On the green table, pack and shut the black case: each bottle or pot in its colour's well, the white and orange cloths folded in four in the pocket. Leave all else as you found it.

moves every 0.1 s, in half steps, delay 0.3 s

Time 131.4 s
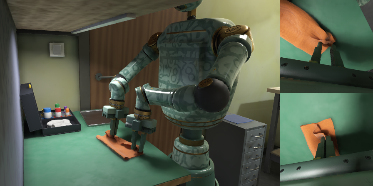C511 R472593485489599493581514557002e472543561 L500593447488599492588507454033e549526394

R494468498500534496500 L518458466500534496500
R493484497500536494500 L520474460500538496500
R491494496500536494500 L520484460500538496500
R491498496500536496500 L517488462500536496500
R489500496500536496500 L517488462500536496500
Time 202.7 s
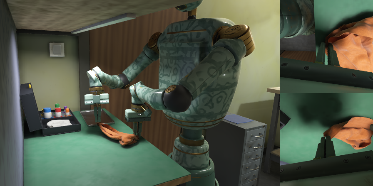C511 R452582495508596475599495513002e475543574 L499597488498600499405498469002e531535424

hold
L493502495
L493500495
L493492495
L496480499499500502495
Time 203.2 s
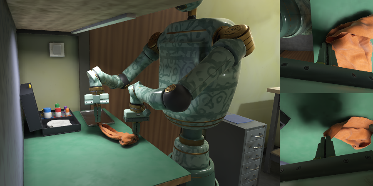C511 R452582495508596475599495513002e475543574 L497597488498600500405498469002e531535424

L500466500
L502458501
L500464500
L500476500
L500488500
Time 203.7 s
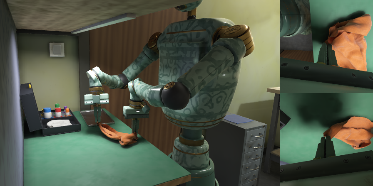C511 R452582495508596475599495513002e475543574 L496592487497600499405497469002e530532423

hold
hold
hold
R509488499500496500500e501502498 L504484491502498501500
R523476496499492502500 L509468478506496502500
R539460494497488501500 L515448461511494504500
